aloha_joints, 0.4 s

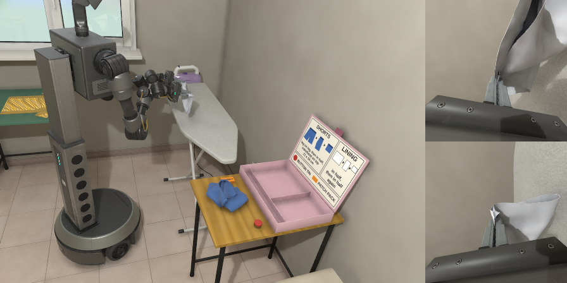R joints 9 6 -34 128 68 -46 -125, 555 -248 283, 95 -22 -24, -23 5 -97, 2. L joints 26 -8 -46 94 24 -45 91, 638 -91 282, 89 -39 -24, -22 10 -97, 2. Torso joints 854. Base. Camera -648 -1543 1049, 64 56 -53, 70 -71 9
[0.451, -0.135, -0.806, 1.648, 0.420, -0.779, 1.590, 0.02, 0.156, 0.104, -0.593, 2.236, 1.189, -0.796, -2.176, 0.02, 0.854, 0.000, 0.000, 0.000]

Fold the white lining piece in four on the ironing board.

[0.450, -0.135, -0.806, 1.647, 0.420, -0.778, 1.591, 0.00, 0.156, 0.104, -0.593, 2.236, 1.190, -0.796, -2.177, 0.02, 0.854, 0.000, 0.000, 0.000]
